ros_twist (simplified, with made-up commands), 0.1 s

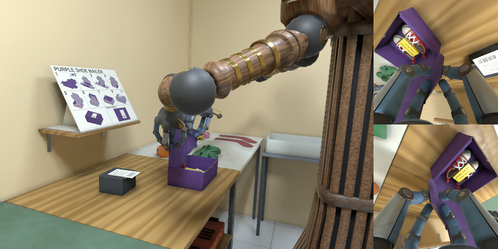R 590 -155 199, 20 37 -90, 8 91 40, 30, tips 0 -25 180, 22 0 179, 2 25 180, -22 0 179. L 587 133 201, 21 -37 -90, -11 91 -40, 31, tips 0 25 180, 23 0 179, 2 -26 180, -23 0 179. Base. Camera 80 1184 471, 37 -91 -16, -92 -38 3

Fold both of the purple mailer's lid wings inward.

right_twist: {linear: {x: -0.033, y: 0.031, z: -0.003}, angular: {x: 0.12, y: -0.07, z: -1.09}}
right_gripper: {position: 0.031}
right_thumb: {thumb_x: 0.000, thumb_y: 0.000, thumb_z: 0.000}
right_index: {index_x: 0.000, index_y: 0.000, index_z: 0.000}
right_middle: {middle_x: 0.000, middle_y: 0.000, middle_z: 0.000}
right_ring: {ring_x: 0.000, ring_y: 0.000, ring_z: 0.000}
left_twist: {linear: {x: -0.031, y: -0.032, z: 0.011}, angular: {x: -0.10, y: -0.06, z: 0.96}}
left_gripper: {position: 0.031}
left_thumb: {thumb_x: 0.000, thumb_y: 0.000, thumb_z: 0.000}
left_index: {index_x: 0.000, index_y: 0.000, index_z: 0.000}
left_middle: {middle_x: -0.005, middle_y: 0.011, middle_z: -0.002}
left_ring: {ring_x: 0.000, ring_y: 0.000, ring_z: 0.000}
cmd_vel: {linear: {x: 0.000, y: 0.000}, angular: {z: 0.00}}
